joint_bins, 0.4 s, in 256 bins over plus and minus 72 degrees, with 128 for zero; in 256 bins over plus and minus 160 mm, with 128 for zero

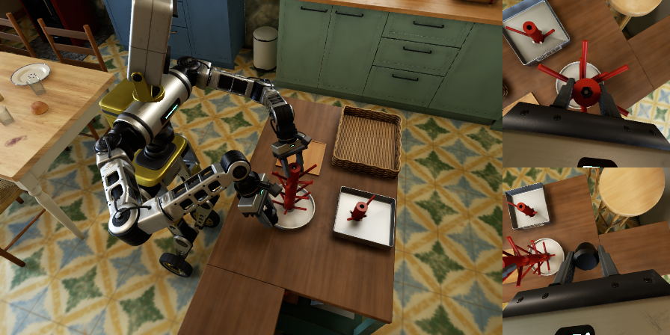R joints 98 45 -78 94 -104 89 -138, 557 -216 349, 45 0 -89, 10 -99 5, 40. L joints 72 20 -57 87 -119 88 18, 556 32 261, 36 -28 -89, -62 -78 0, 43. Torso joints 460. Base. Camera 690 -628 1119, -26 56 -78, 92 39 -2

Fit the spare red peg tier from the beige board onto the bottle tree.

128 128 128 128 128 128 128 74 125 129 126 129 126 124 127 149 128 128 128 128
